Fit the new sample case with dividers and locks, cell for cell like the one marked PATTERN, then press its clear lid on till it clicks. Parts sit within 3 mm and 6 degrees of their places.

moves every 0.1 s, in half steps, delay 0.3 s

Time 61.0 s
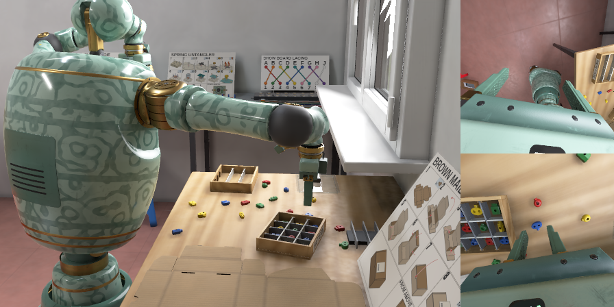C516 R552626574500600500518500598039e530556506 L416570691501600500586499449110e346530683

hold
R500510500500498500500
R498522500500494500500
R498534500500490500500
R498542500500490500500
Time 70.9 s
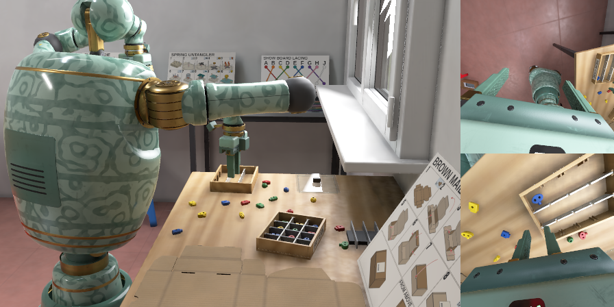C516 R502623619500600501543499590030e540551563 L416570691500600500586499449110e346530683

R550508423500534498500
R536506443500526500500
R524502462498518500500
R512500481
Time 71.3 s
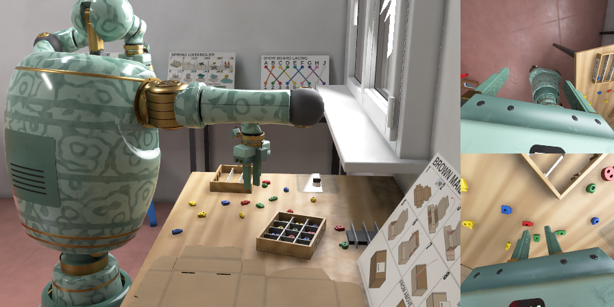C516 R515625600500600501569500572030e541553536 L416570691501600500586499449110e346530683

R505500493
R500500500500500498500
R500500500
hold
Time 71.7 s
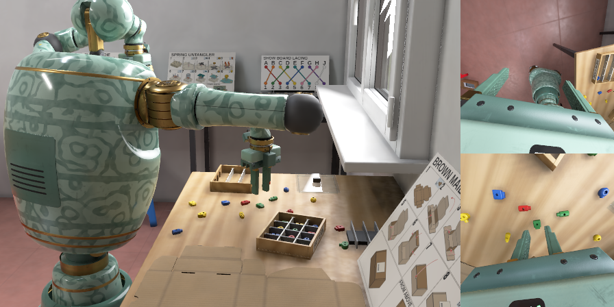C516 R519626593500600500576500564030e538554524 L416570691500600500586499449110e346530683

hold
R500510500500504500500
R498524498500508500500
R498538498500512500500
R500544498500512500500
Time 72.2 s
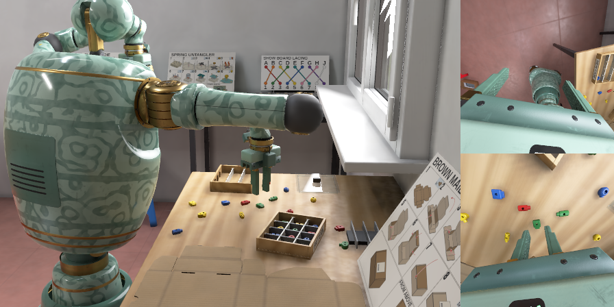C516 R520626593500600500577500564030e539554524 L416570691500600500586499449110e346530683

R500538498
R500528500
R498514500
hold
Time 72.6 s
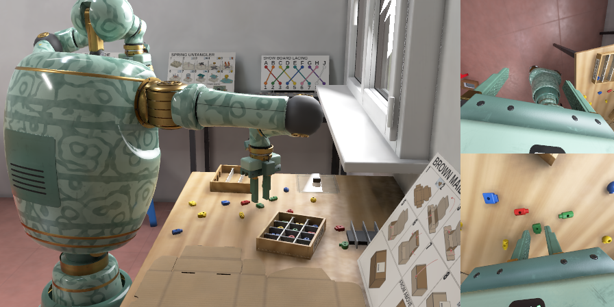C516 R519633593500600500581500558030e539556526 L416570691500600500586499449110e346530683

R500498498
R500498498500502500485
hold
hold
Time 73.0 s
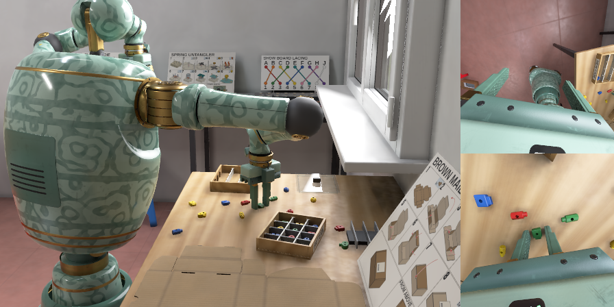C516 R519637593500600500581500558030e539557528 L416570691500600500586499449110e346530683

hold
hold
R500500500500500500497
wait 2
R500484500
R500468500
R497446505502496500500
